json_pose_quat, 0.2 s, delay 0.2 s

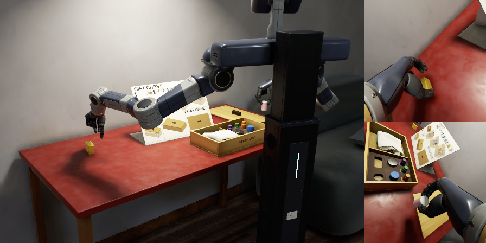R 504 -277 910, 2 6 -100, 36 93 6, 24, tips 15 24 125, 23 63 125, 7 64 125, -10 42 56, -22 42 51. L 462 618 856, 5 0 -100, -99 -11 -5, 59, tips 14 -10 125, 23 -84 126, 6 -83 125, -10 -40 66, -21 -39 60. Base. Camera -1209 824 1452, 89 -33 -31, -34 -94 0
{"right": {"position": [0.504, -0.277, 0.910], "rotation": [0.005, 0.181, 0.983, 0.029], "gripper": 0.024, "thumb": [0.015, 0.024, 0.125], "index": [0.023, 0.063, 0.125], "middle": [0.007, 0.064, 0.125], "ring": [-0.010, 0.042, 0.056], "little": [-0.022, 0.042, 0.051]}, "left": {"position": [0.462, 0.618, 0.856], "rotation": [0.018, -0.744, 0.668, -0.021], "gripper": 0.059, "thumb": [0.014, -0.010, 0.125], "index": [0.023, -0.084, 0.126], "middle": [0.006, -0.083, 0.125], "ring": [-0.010, -0.040, 0.066], "little": [-0.021, -0.039, 0.060]}, "base": [0.000, 0.000, 0.000]}

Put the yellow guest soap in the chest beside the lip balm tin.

{"right": {"position": [0.504, -0.276, 0.911], "gripper": 0.009, "thumb": [0.016, 0.037, 0.122], "index": [0.023, 0.058, 0.124], "middle": [0.006, 0.058, 0.123], "little": [-0.021, 0.041, 0.051]}, "left": {"position": [0.471, 0.669, 0.840], "rotation": [0.022, -0.754, 0.656, -0.019], "gripper": 0.058, "thumb": [0.015, -0.010, 0.125], "index": [0.023, -0.083, 0.126], "ring": [-0.010, -0.040, 0.065]}}
